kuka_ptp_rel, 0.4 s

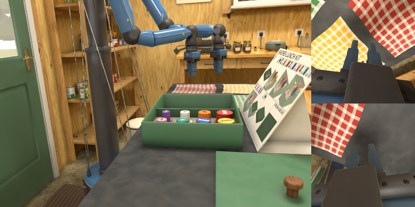R joints -32 10 86 0 -96 -9, 437 3 118, 0 0 -100, 65 -76 0, 22. L joints -11 24 66 0 -90 -128, 571 121 117, -1 0 -100, -65 76 0, 22. Torso joints 831. Base. Camera 650 -1424 357, -28 92 -27, 96 28 -5

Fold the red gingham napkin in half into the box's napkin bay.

R: PTP_REL {A1 -0.71, A2 0.83, A3 -1.97, A4 0.18, A5 1.10, A6 -5.84}
R: GRIP(46.2)
L: PTP_REL {A1 1.73, A2 -4.89, A3 6.31, A4 -0.06, A5 -1.48, A6 7.23}
L: GRIP(46.1)
SET_base({forward -0.2, left 0.3, turn_left 0.02})
